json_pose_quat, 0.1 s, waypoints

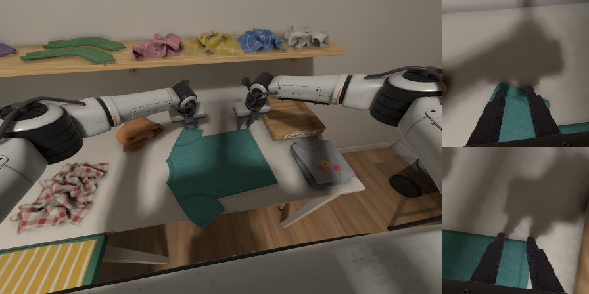R 639 -195 810, 34 3 -94, 10 -99 0, 36. L 675 49 812, 46 5 -88, 10 -99 0, 36. Base. Head -9 51. Camera 145 -12 1285, 62 -10 -78, -15 -99 0
{"right": {"position": [0.639, -0.195, 0.810], "rotation": [0.007, -0.984, -0.050, -0.172], "gripper": 0.036}, "left": {"position": [0.675, 0.049, 0.812], "rotation": [0.011, -0.969, -0.050, -0.240], "gripper": 0.036}, "base": [0.000, 0.000, 0.000], "head": [-0.154, 0.887]}

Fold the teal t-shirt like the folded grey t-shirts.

{"right": {"position": [0.643, -0.195, 0.800]}, "left": {"position": [0.679, 0.049, 0.802], "rotation": [0.011, -0.969, -0.050, -0.241]}}
